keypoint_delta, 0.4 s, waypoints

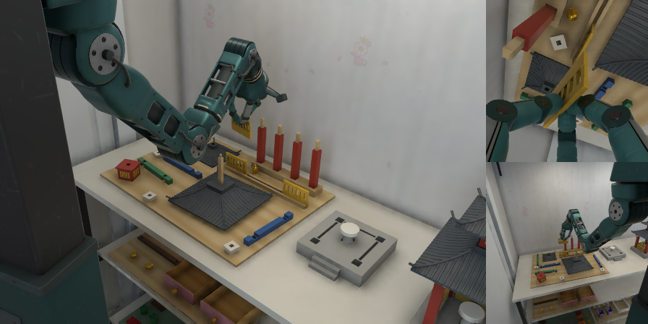R 2 545 1200, -22 94 26, -76 0 -65, 1, tips 0 -14 151, 6 3 153, -6 3 153. Base. Camera 732, 1 50 87, 100 -2 0

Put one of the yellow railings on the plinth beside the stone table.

R566489384538501508521501521t500509496i485491489m515491489 B500500500
